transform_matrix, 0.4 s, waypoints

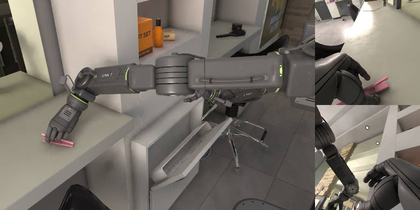R 442 60 885, 40 90 -17, 26 6 96, 36, tips 13 15 104, 18 64 105, 3 64 105, -10 64 102, -23 66 91. L 711 417 834, 47 13 -87, 26 -97 0, 19, tips 13 -17 105, 12 -61 105, 5 -36 62, -8 -33 55, -18 -32 50. Camera 112 830 1337, 42 -75 -51, -87 -50 0
right matrix: -0.878 0.265 0.399 0.442 0.429 0.064 0.901 0.060 0.213 0.962 -0.170 0.885; gripper: 0.036; thumb: 0.013 0.015 0.104; index: 0.018 0.064 0.105; middle: 0.003 0.064 0.105; ring: -0.010 0.064 0.102; little: -0.023 0.066 0.091
left matrix: 0.845 0.257 0.468 0.711 0.223 -0.966 0.127 0.417 0.485 -0.002 -0.874 0.834; gripper: 0.019; thumb: 0.013 -0.017 0.105; index: 0.012 -0.061 0.105; middle: 0.005 -0.036 0.062; ring: -0.008 -0.033 0.055; little: -0.018 -0.032 0.050

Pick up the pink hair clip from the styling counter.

right matrix: -0.878 0.264 0.399 0.441 0.429 0.064 0.901 0.059 0.213 0.962 -0.170 0.885; gripper: 0.037; index: 0.018 0.065 0.105
left matrix: 0.845 0.257 0.469 0.710 0.223 -0.966 0.127 0.417 0.486 -0.003 -0.874 0.817; little: -0.018 -0.032 0.049
